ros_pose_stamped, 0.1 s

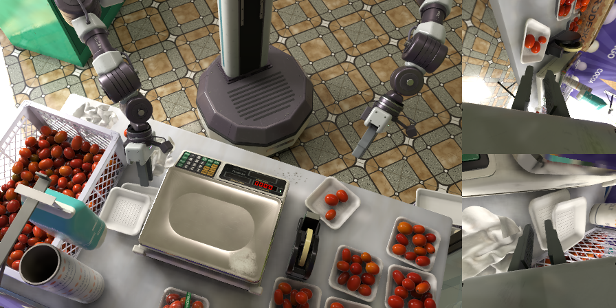R 490 -586 41, 56 -23 -80, 66 -47 59, 22. L 684 -57 115, 37 -69 -62, 23 -58 78, 22. Camera 994 -534 1156, -40 16 -90, 41 91 -2
right_pose: {position: {x: 0.4901, y: -0.5860, z: 0.0407}, orientation: {x: 0.833, y: 0.454, z: 0.200, w: 0.247}}
right_gripper: {position: 0.0221}
left_pose: {position: {x: 0.6841, y: -0.0569, z: 0.1150}, orientation: {x: 0.880, y: 0.189, z: 0.122, w: 0.419}}
left_gripper: {position: 0.0220}

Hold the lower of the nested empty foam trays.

right_pose: {position: {x: 0.4903, y: -0.5850, z: 0.0361}, orientation: {x: 0.831, y: 0.458, z: 0.200, w: 0.244}}
left_pose: {position: {x: 0.6841, y: -0.0571, z: 0.1150}, orientation: {x: 0.879, y: 0.189, z: 0.122, w: 0.420}}
